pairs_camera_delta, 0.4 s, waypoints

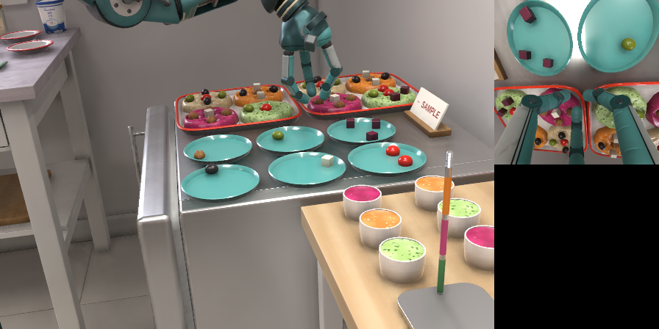R 125 -137 1083, 19 88 44, -87 -5 49, 24, tips 0 -20 153, 18 10 152, -18 10 153. Base. Camera 1235, -8 -91 -41

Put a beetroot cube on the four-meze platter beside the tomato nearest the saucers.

position x=+57 y=+19 z=-41 rotation rx=+0.8 ry=+3.4 rz=-1.1 thumb thumb_x=+0 thumb_y=+0 thumb_z=+0 index index_x=+1 index_y=+0 index_z=+1 middle middle_x=+0 middle_y=+0 middle_z=+0 | base forward=+0 left=+0 turn_left=+0.1
